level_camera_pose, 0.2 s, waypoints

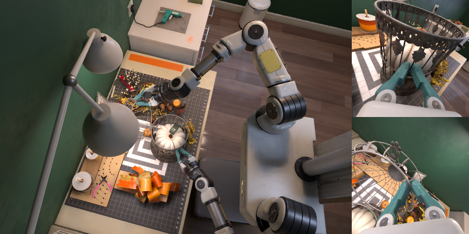R -106 856 425, -86 51 -5, -38 -57 73, 0. L 76 1061 267, -51 31 80, 84 0 54, 1. Camera 1217, 5 92 38, 100 -6 0
R474714356414551495462443573000 L519765317449531580584500554001

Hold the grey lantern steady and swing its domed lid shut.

R483711354412544480455442568009 L519765317449531580584500554000
